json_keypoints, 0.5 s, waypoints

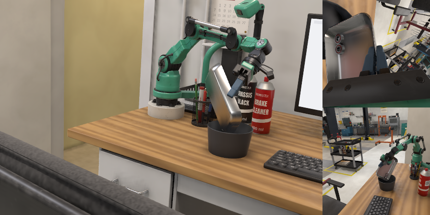R 451 101 192, 33 -59 -74, 75 -31 58, 3. Camera 1629 -323 460, -95 18 -25, 17 98 6
{"arm": {"points": [412.3, 170.8, 281.2, 443.0, 104.1, 185.7, 460.0, 97.0, 198.7]}}

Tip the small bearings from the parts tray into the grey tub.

{"arm": {"points": [401.8, 223.2, 260.0, 440.0, 136.7, 185.4, 455.0, 134.4, 198.5]}}
